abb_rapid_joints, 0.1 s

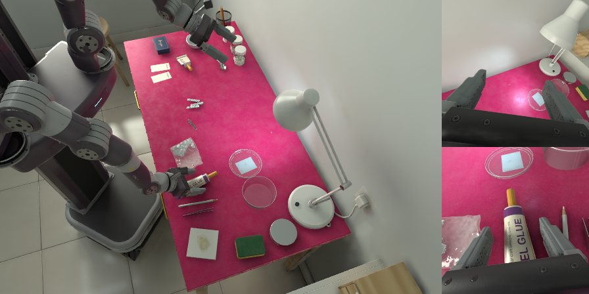R joints -25 63 65 38 -36 -38 -169, 474 97 27, 45 61 -65, 80 -60 0, 78. L joints 48 2 34 121 -49 -44 -161, 428 421 396, 85 16 -50, 18 -98 -1, 94. Torso joints 808. Camera 756 -338 1113, -21 48 -85, 89 45 3
T_ROB_R: MoveAbsJ [-25.5,63.5,64.6,37.9,-35.6,-37.9,-169.1], vmax, fine, tool0;
T_ROB_R: g_MoveTo 78.0;
T_ROB_L: MoveAbsJ [47.9,2.4,34.3,121.2,-49.1,-43.8,-161.4], vmax, fine, tool0;
T_ROB_L: g_MoveTo 94.0;
Set_torso [807.7];

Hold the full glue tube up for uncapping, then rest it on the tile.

T_ROB_R: MoveAbsJ [-25.4,63.4,64.6,38.0,-35.7,-37.8,-169.1], vmax, fine, tool0;
T_ROB_R: g_MoveTo 38.0;
T_ROB_L: MoveAbsJ [47.9,2.5,34.3,121.1,-49.1,-43.8,-161.3], vmax, fine, tool0;
T_ROB_L: g_MoveTo 54.0;
